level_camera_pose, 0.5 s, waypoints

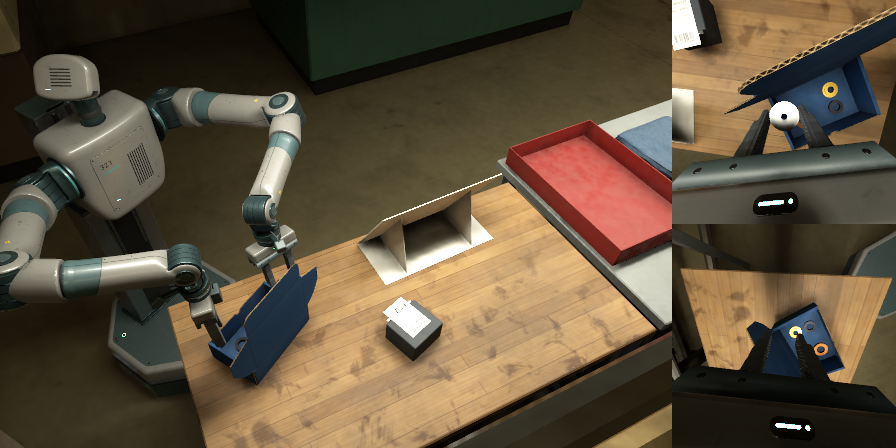R -317 1110 655, 9 99 -5, -32 7 94, 44. L -171 1168 836, 16 97 -18, -76 1 -65, 53. Base. Camera 1348, -2 74 67, 100 3 0
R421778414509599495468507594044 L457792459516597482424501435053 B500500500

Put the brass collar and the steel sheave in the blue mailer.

R435772401498600501417498555044 L452805453520597485441500420042
